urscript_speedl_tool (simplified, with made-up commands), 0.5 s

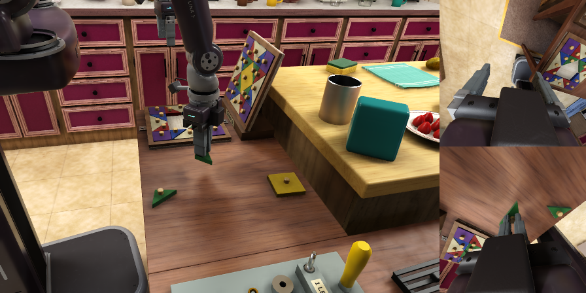R -20 426 629, 1 100 -2, -46 -1 -89, 12. L -174 305 1134, 1 100 0, 42 0 -91, 94. Base. Camera 502, 3 55 83, 100 -5 0

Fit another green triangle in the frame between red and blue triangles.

right: speedl(in_tool([-0.186, -0.146, -0.001, 0.00, 0.00, -0.87]), a=5)
right: rq_move(255)
left: speedl(in_tool([0.000, -0.001, 0.000, 0.00, 0.00, 0.00]), a=5)
left: rq_move(0)
set_base([0.000, 0.000, 0.000])
